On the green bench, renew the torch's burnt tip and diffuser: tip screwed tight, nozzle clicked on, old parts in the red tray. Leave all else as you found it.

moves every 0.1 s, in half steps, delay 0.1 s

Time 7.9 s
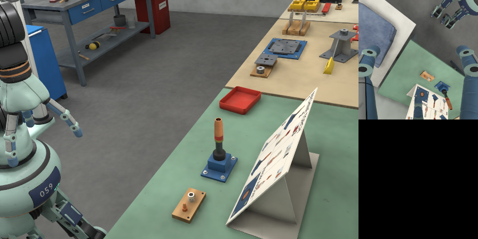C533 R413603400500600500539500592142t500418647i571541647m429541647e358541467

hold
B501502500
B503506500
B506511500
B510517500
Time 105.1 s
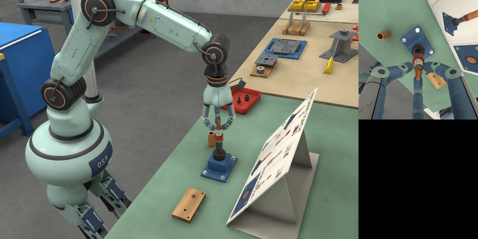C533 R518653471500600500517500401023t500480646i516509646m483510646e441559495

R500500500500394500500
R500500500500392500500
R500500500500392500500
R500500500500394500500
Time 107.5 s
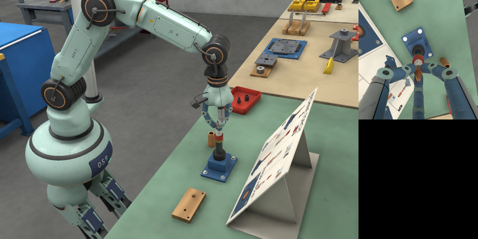C533 R518654471500600500509500600010t500487646i512506645m488508646e441559495

R500498500500610500500t500513493m517489489
R500498500500610500500
R500498500500610500500m516489489
R500498498500612500500
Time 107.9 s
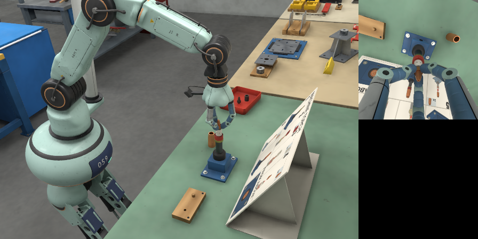C533 R518654471500600500580500560010t500488645i511506645m489507646e441559495

R500498498498610500500
R500498498498610500500
R500498498500610500500
R500498498500610498500
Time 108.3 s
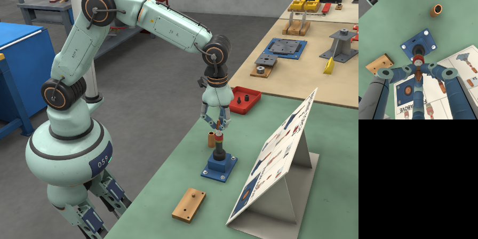C533 R518654471500600500598500481010t500488645i511506645m489507645e441559495

R500498498500610500500
R500498498500608500500
R500498498498610500500
R500498498498610500500
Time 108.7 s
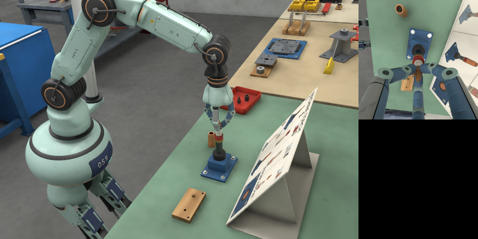C533 R518654471500600500552500414009t500488645i511505645m489507645e441559495

R500498498500610500500
R498498498500612498500
R498498498500610500500
R498498498500610500500i482493490m515489490
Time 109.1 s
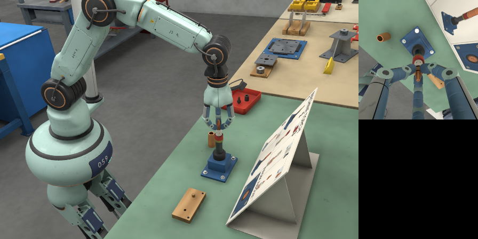C533 R518654471500600500472500404009t500488645i511505645m489507645e441559495

R498498498498610500500
R498498498498610500500
R498498498500610500500
R498498500500610500500
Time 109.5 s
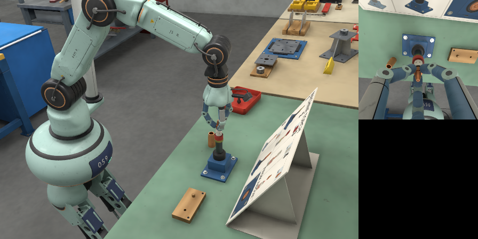C533 R518654471500600500410500456009t500487645i510506645m488506646e441559495

R498498500500604500500
R498498500500564500500
R500498500500522500500i484492490m517490489
hold
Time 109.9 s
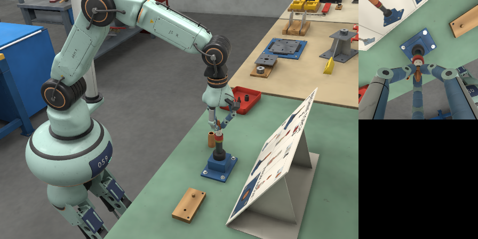C533 R518654471500600500400500504009t500487645i510506645m488506646e441559495

hold
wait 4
R500496500500492500500t500507497i492495496m509495495
R500498500500480500500t500499500i499500500m501500500
R500498500500470500500t500498500i502501500m498501500
